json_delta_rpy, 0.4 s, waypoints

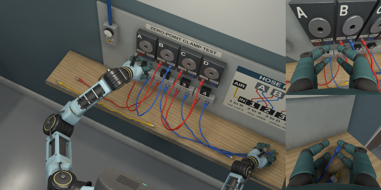R 695 -405 27, 82 -41 -41, -45 -89 0, 17, tips 19 -17 131, 19 16 131, -19 17 131, -19 -16 131. L 670 223 325, 84 -13 -53, -15 -99 0, 17, tips 19 17 131, 19 -16 131, -19 -17 131, -19 17 131. Base. Camera -162 -157 1559, 48 22 -85, 44 -90 2

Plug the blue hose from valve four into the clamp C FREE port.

{"right": {"position": {"x": -0.1, "y": 0.0, "z": -1.5}, "rotation": {"roll": 0.1, "pitch": 0.2, "yaw": 0.0}, "grip": 0.02, "thumb": {"thumb_x": 0.0, "thumb_y": 7.1, "thumb_z": 0.0}, "index": {"index_x": 0.0, "index_y": -8.4, "index_z": 0.0}, "middle": {"middle_x": 0.0, "middle_y": -7.2, "middle_z": 0.3}, "ring": {"ring_x": 0.0, "ring_y": 7.9, "ring_z": 0.2}}, "left": {"position": {"x": 0.6, "y": -0.2, "z": -0.3}, "thumb": {"thumb_x": 0.0, "thumb_y": 0.2, "thumb_z": 0.1}, "index": {"index_x": 0.0, "index_y": -0.1, "index_z": 0.0}, "middle": {"middle_x": 0.0, "middle_y": 0.1, "middle_z": 0.0}, "ring": {"ring_x": 0.0, "ring_y": 0.3, "ring_z": 0.1}}}
